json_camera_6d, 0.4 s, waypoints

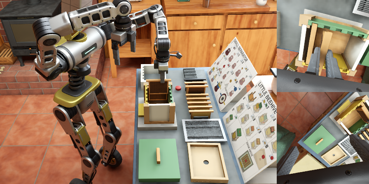R -54 -153 1128, 4 79 61, 51 -54 67, 110. L 127 -66 1433, 3 79 61, -1 61 -79, 13. Base. Camera 1877, -4 -79 -61
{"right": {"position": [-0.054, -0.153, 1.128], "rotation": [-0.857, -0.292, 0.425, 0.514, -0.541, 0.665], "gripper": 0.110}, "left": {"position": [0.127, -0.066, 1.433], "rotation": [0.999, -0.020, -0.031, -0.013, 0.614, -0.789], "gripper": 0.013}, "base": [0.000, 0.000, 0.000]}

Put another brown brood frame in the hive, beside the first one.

{"right": {"position": [-0.054, -0.152, 1.129], "rotation": [-0.857, -0.292, 0.425, 0.514, -0.541, 0.666], "gripper": 0.110}, "left": {"position": [0.129, -0.024, 1.466], "rotation": [0.999, -0.019, -0.031, -0.013, 0.615, -0.789], "gripper": 0.000}, "base": [-0.001, 0.000, 0.000]}
